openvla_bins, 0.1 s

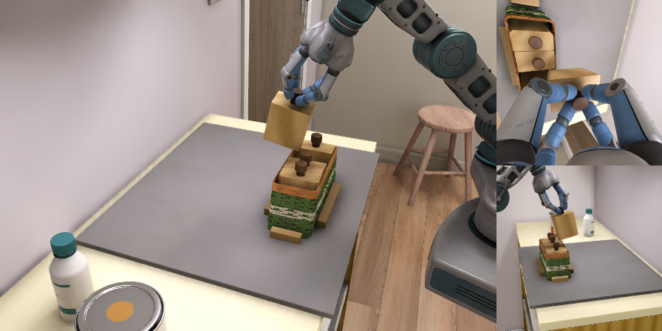R 101 -148 941, -43 65 62, -37 -76 53, 18, tips 0 -18 156, 18 0 157, 0 19 157, -19 0 157. Camera 617, 1 -86 -50

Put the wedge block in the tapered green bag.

140 132 131 121 133 126 5 128 128 128 128 128 128 128 128 128 128 128 128
